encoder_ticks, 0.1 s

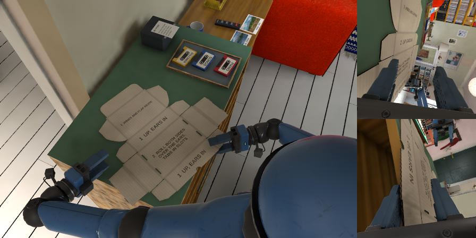R joints 4 -25 90 94 -61 -11, 350 -39 14, 52 84 -15, 26 0 97, 45. L joints 32 31 43 68 -109 156, 545 272 90, 11 -96 -25, 0 -25 97, 55. Torso joints 744. Base. Camera 134 350 903, 37 -37 -85, -71 -70 0
2094,1762,3077,3118,1352,1923,45,2408,2404,2539,2827,807,3824,55,744,0,0,2048

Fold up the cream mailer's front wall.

2094,1764,3075,3118,1353,1923,5,2408,2406,2535,2826,808,3823,55,744,0,0,2048
